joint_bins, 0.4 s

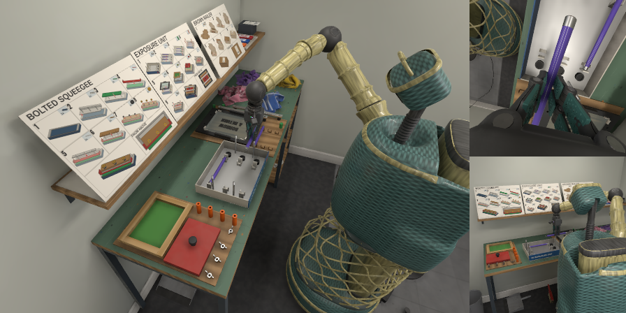R joints 131 24 64 110 -56 -74 -27, 622 27 193, -1 -1 -100, 99 16 -1, 15. Torso joints 492. Camera 242 929 937, 34 -65 -68, -88 -48 2

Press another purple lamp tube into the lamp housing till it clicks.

117 93 134 99 133 131 134 0 130
